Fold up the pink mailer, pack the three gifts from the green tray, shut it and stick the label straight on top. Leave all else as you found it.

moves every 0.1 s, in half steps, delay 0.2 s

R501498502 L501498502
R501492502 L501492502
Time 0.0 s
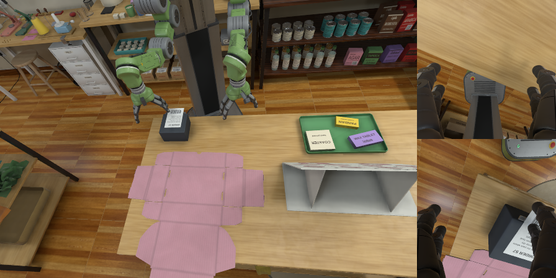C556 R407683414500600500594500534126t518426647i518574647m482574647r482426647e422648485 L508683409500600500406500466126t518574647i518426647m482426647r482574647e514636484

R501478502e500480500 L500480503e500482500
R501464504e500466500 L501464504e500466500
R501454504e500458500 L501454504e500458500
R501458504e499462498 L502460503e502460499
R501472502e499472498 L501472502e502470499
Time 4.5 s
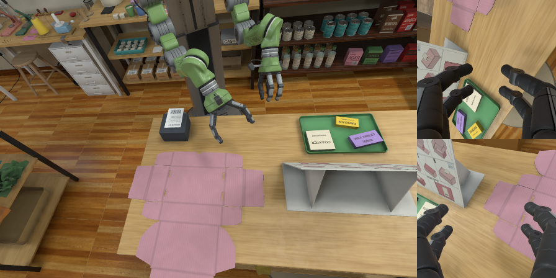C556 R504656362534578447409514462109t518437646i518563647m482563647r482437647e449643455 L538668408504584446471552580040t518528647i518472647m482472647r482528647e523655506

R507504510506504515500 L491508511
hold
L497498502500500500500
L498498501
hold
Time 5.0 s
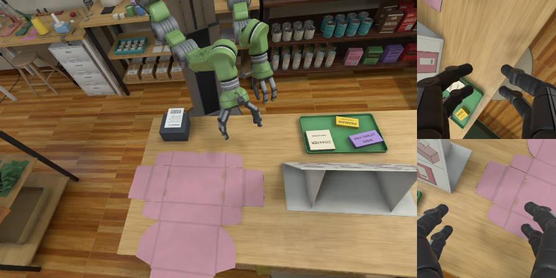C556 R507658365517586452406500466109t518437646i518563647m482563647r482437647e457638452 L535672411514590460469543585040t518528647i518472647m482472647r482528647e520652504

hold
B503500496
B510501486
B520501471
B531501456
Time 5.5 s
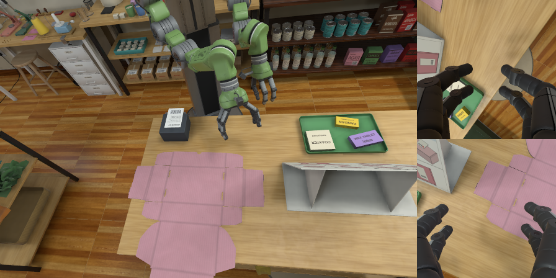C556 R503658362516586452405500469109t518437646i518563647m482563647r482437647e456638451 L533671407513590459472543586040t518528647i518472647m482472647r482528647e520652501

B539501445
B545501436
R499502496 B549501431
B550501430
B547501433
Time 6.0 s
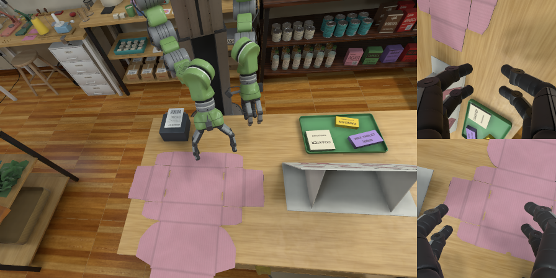C556 R476659337506586450401500488109t518437646i518563647m482563647r482437647e446637434 L514672376505591458489542590040t518528647i518472647m482472647r482528647e519652470

B543501438
B536501448
B527501460
R500496507 B517501476
R501494509500500500500 B507500490
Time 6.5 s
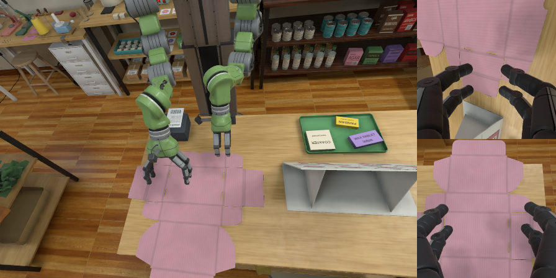C556 R439659319495587450400500510109t518437646i518563647m482563647r482437647e432638421 L484672348496591458509542590040t518528647i518472647m482472647r482528647e511652441

hold
hold
hold
hold
hold
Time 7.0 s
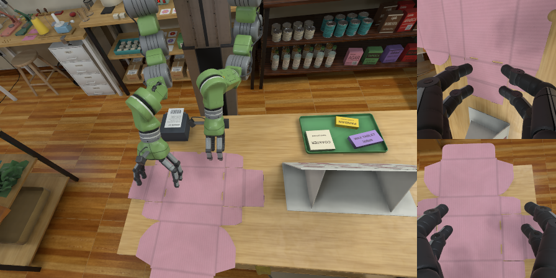C556 R438658320495586450401500511109t518437646i518563647m482563647r482437647e431637419 L484672349495590457509543590040t518528647i518472647m482472647r482528647e510652438

hold
hold
hold
hold
R503504500 L499502508497498500500
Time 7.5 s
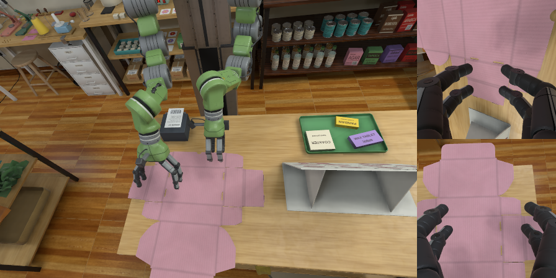C556 R438658319495587450401500511109t518437646i518563647m482563647r482437647e431637419 L483672348495590458509543590040t518528647i518472647m482472647r482528647e510652438

R512536479497500500500t500495500i500505500m500505500r500495500 L493522532486494500500
R524570461496500501500t500492501i500511500m500511500r500489500 L486542561474488501500
R531588454494500502500t500490500 L484552579466486500500
R533588453491500501500i500506500m500506500 L484550582464484501500
R533590453491500501500 L484552582464484501500
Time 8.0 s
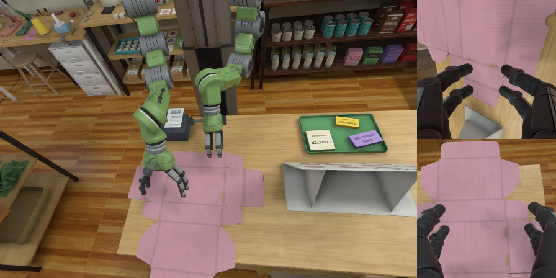C556 R442671312494586449401500511126t518429647i518572647m482572647r482427647e433639417 L481679358499582443503557582040t518528647i518472647m482472647r482528647e515660455

R531590454493498500500 L484552575466482500500
R521596456494498499500 L489548554473470497500
R507594461 L493544529481454497500
R498576477 L496542515485442496500
R498550494497500500500 L496536512485442496500
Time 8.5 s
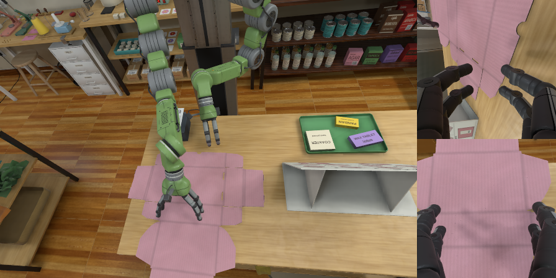C556 R448697299494583445401500511126t518426646i518574647m482574647r482426647e436636409 L479693374522563426483577561040t518528647i518472647m482472647r482528647e525665469

R500538507 L497518509491462497500
R501532512
R500534514
R499534513m500498501 L502502499
Rm500497501
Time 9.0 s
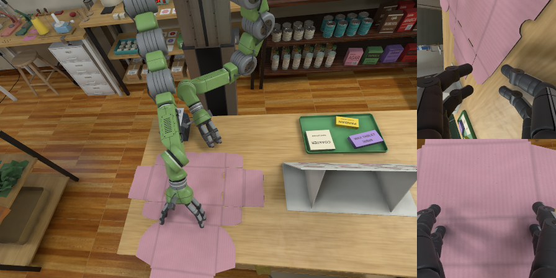C556 R448701298494582443401500511126t518426646i518574647m482576646r482426646e436635407 L479696376539558429472581551040t518528647i518472647m482472647r482528647e518666463

hold
Rm500496502
Rm500495502
L500504497
Rm500494502 L498510494
L496516491
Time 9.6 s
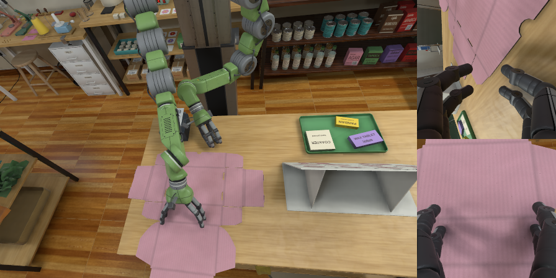C556 R448702298494582443401501510126t518426646i518574647m482576646r482426646e436635407 L479696375539559429472581551040t518528647i518472647m482472647r482528647e518666463

Rm500493503 L496516488
L498512487
Rm500493503 L500508486500498500500
Rm500492503r500501501 L497506482
L498506480r500505501
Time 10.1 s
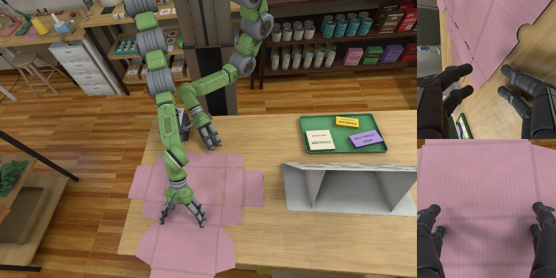C556 R448702298494582443401500511126t518426646i518574647m482576646r482426646e436635407 L478699373539559429471581551040t518528647i518472647m482472647r482525646e516666461

L499502484
Rm500491503 L501498487501500502500r500506501
L502494486501502504500r500506501
Rm500491504 L502490486499506508500
L502490486498512514500t501495500r500500499
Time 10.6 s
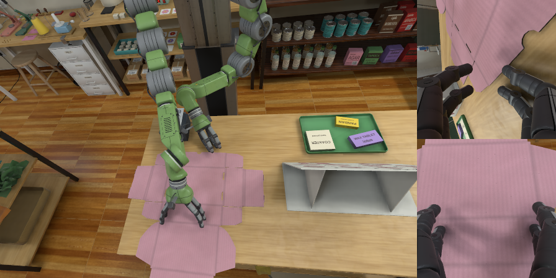C556 R448701298494582443401500511126t518426646i518574647m482575646r482425647e436635407 L478699370539560430471580553043t517531647i518472647m482472647r482528647e515666460

Rm500490504r500502501 L505490487496520522500t502493499r500498499
L504490485496526525500t502491499
L506492484497528527500t502490499r500499500
L505492482497526527500t502489498
Rm500489503 L503494483497526527500t502489498
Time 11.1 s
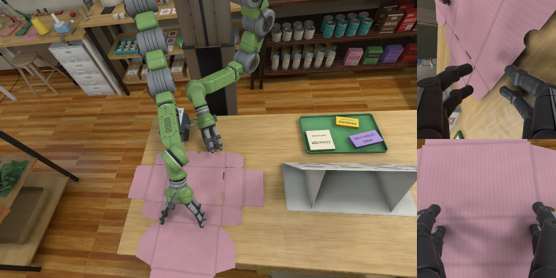C556 R448701298494582443401500511126t518426646i518574647m482575646r482425647e436635407 L479697369513566426469574560045t518533647i518472647m482472647r482529646e524666469

L502496482497528527500t502489498
Rm500488504 L502498482497528524500t501495499
L502500489499530523500t499503501
Rr500503500 L503500491500530522500t499505501
L503502491500530522500
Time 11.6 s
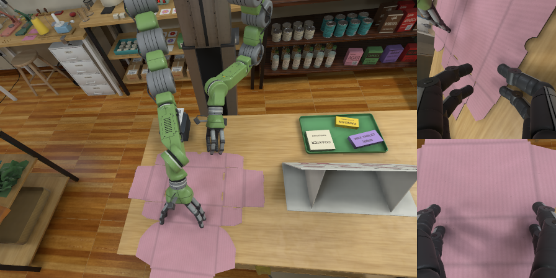C556 R448701298494582443401500511126t518426646i518574647m482575646r482425647e436635407 L479696365482565426469568567035t520523645i518472647m482472647r482528646e528665479

Rr500504501 L502504489502532520500t499503500
Rm500487504 L499502488501534516500
Rm500487505 L495500489500536510500t500501500
Rm500486505 L494500492500538507500
L494498492501538504500
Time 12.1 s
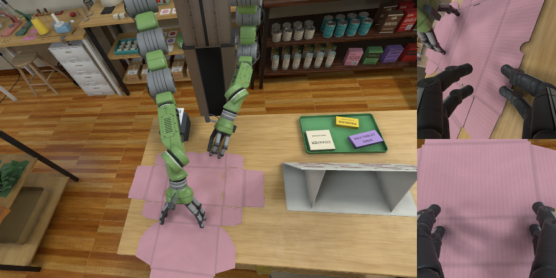C556 R448702298494582443401500511126t518426646i518574647m482576646r482425646e436635407 L478696363451560437479562575040t518528646i518472647m482472647r482528646e522666477

Rr500505502 L494500492501538504500
Rm500486505 L493500490501538504500
Rm500485505 L494500492501530504500
Rr500505503
hold
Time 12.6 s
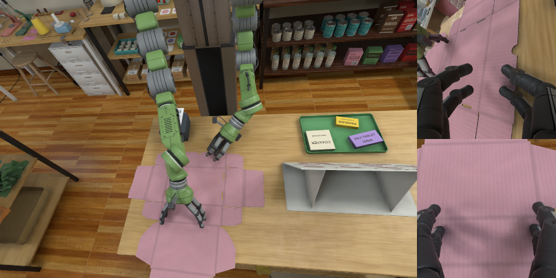C556 R448702298494582443401500511126t518426646i518574647m482575646r482425646e436635407 L476696362429557458504562578040t519528646i518472647m482472647r482528646e520667464

Rm500484505r500506503 L500500500
hold
L501500509497486495500
Rm500484505 L504496524489462488500
L508492536483448483500
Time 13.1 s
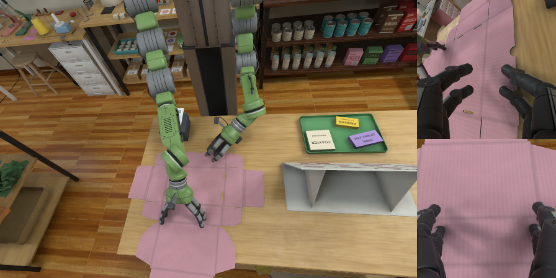C556 R448701298494582443401500511126t518426646i518574647m482575646r482425647e436635407 L476696362429557459504562578040t519528646i518472647m482472647r482528646e520667466

Rm500483505r500507502 L508490536482448481500
L507492531483450483500
Rm500483505 L503494525487454482500
L498498521491456480500
L496500515496454476500
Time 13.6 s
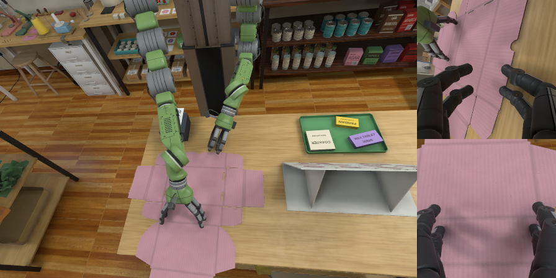C556 R448701298494582443401500511126t518426646i518574647m482575646r482425646e436635407 L479695369464558427483572567040t519528646i518472647m482472647r482528646e530663487

Rm500482505r500508503 L495504511501450473500e502518433
L494506509504446471500e467520418
L494506509505446469500e440516417
Rm500481505r500509503 L495506506505452472500e428508428
L495512503506460477500e430504444
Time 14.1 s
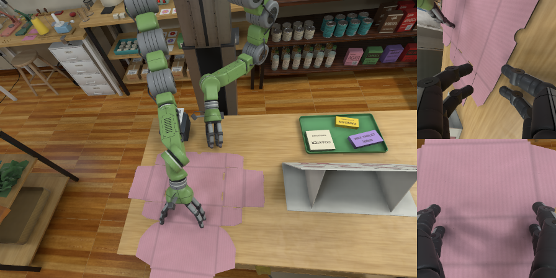C556 R448702298494582443401500511126t518426646i518574647m482575646r482425646e436636407 L479696373511560421474579556040t519528646i518472647m482472647r482528646e528666471

L496516498504472485500e447502462
Rm500481506 L498520494e471502479
Rr500510504 L500518493503496498500e490502492
Rm500480506 L502512496
hold
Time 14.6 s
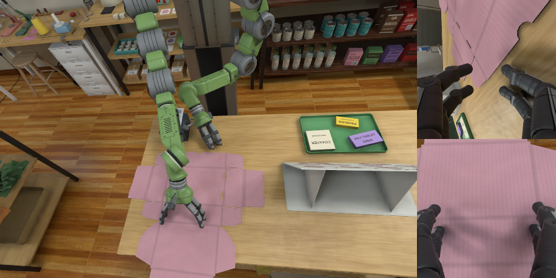C556 R448702298494582443401500511126t518426646i518574647m482575646r482425646e436636407 L479699374539558429471581551040t519528646i518472647m482472647r482526646e517666462

Rr500511504 Lr500504501
Lr500506501
Rm500480506 L501506494
Rr500512504 L502506489r500507502
Rm500479506 L501506484r500508502
L500506483r500508502
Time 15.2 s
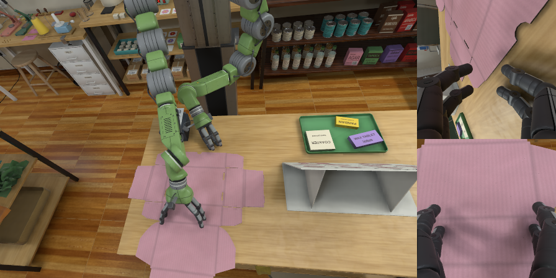C556 R448701298494582443401500511126t518426646i518574647m482575646r482425646e436636407 L479699373539559430471581552040t519528646i518472647m482472647r482524646e516666462

Rr500512504 L499506484r500508501
L500506486r500508501
Rr500513504 L501506487r500508501
Lt500498500r500508501
Rm500479506 L500508490r500508501
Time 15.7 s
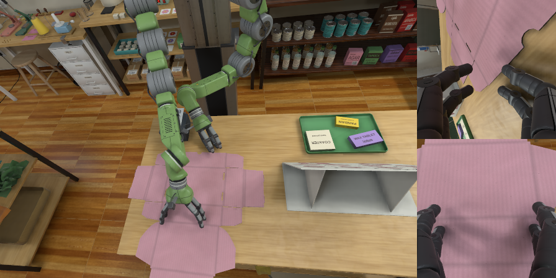C556 R448701298494582443401500511126t518426646i518574647m482575646r482425646e436636407 L478699370539559430472580552042t518530646i518472647m482472647r482527647e515666460

Li500504499m500504499r500498499
Lt500493499i500510498m500510498r500492498
L500506490i500510497r500490497
L502498489i500506499m500506499r500494499
L501492487500500503500t501500501i500493502m500493502r500507502
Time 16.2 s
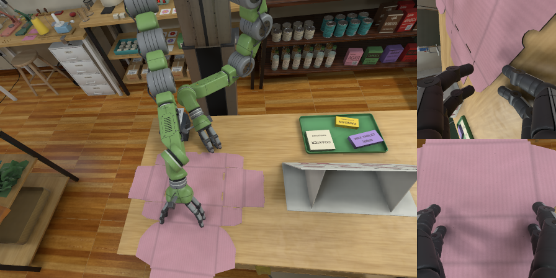C556 R448701298494582443401500510126t518426646i518574647m482573647r482427647e436636407 L478699370539560430472580553035t518528646i518478645m482478645r482523646e515666461

Rr500510504 L501490487m500491502r500509502
L499490488t502498500
L499494491498498501500
Lt502494499i500498500
Rm500481506r500509503
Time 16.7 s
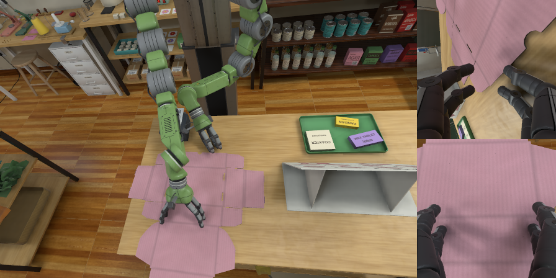C556 R448701298494582443401500511126t518426646i518574647m482573647r482427647e436636407 L479697370539560430472580553043t517532647i518473647m482473647r482527647e515666460

R500504497500500500500 L499502496500500500500t502493499
Lt502492498
Rm500484504r500507502
R500508503m500489502r500502500 Lt500499500
Rm500492502r500501500 Lt499503501
